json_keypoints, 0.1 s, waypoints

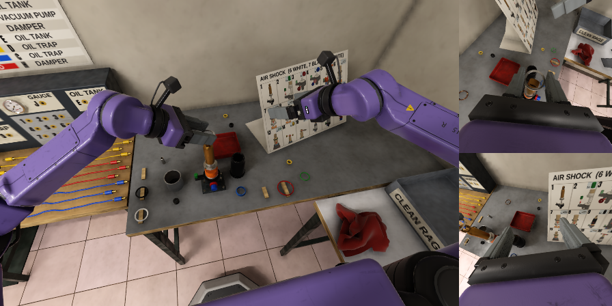R 517 -266 288, 71 34 -62, 43 -90 0, 94. L 482 -36 268, 19 -77 -61, -97 -24 0, 42. Base. Camera 123 -17 651, 59 -13 -80, -22 -98 0
{"right": {"points": [431.7, -306.7, 361.9, 492.9, -214.7, 288.2, 541.4, -317.9, 287.9]}, "left": {"points": [459.6, 56.2, 342.2, 452.1, -43.2, 268.4, 512.5, -28.2, 268.3]}, "base": [0.0, 0.0, 0.000]}

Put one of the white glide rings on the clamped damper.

{"right": {"points": [431.6, -306.8, 362.2, 492.8, -214.8, 288.5, 541.3, -317.9, 288.1]}, "left": {"points": [457.9, 57.6, 308.0, 454.0, -40.9, 233.9, 508.6, -26.7, 233.7]}, "base": [-1.1, 0.0, 0.000]}
